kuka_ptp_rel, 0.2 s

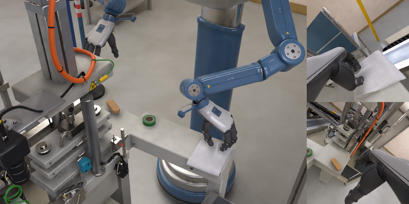R joints 42 50 -58 123 29 -81 62, 662 -207 196, 0 0 -100, 100 0 0, 136, tips 21 -15 175, 30 148 177, 6 149 178, -18 150 173, -40 147 146. L joints 38 39 -56 87 24 -114 132, 672 423 24, -4 5 -100, 15 -99 -5, 31, tips 22 -43 175, 30 -95 177, 6 -96 177, -18 -95 173, -39 -97 155. Torso joints 880. Camera 1650 828 1087, -62 -47 -63, -60 80 -1

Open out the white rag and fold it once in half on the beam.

L: PTP_REL {A1 0.01, A2 -0.25, A3 -0.01, A4 0.00, A5 -0.10, A6 -0.19, A7 0.10}
L: GRIP(27.4)
L: SET_thumb({thumb_x 0.2, thumb_y -1.7, thumb_z 0.0})
L: SET_index({index_x 0.0, index_y 1.5, index_z 0.2})
L: SET_middle({middle_x 0.2, middle_y 1.4, middle_z 0.1})
L: SET_ring({ring_x 0.0, ring_y 1.2, ring_z 0.0})
L: SET_little({little_x -0.1, little_y 1.5, little_z 0.0})
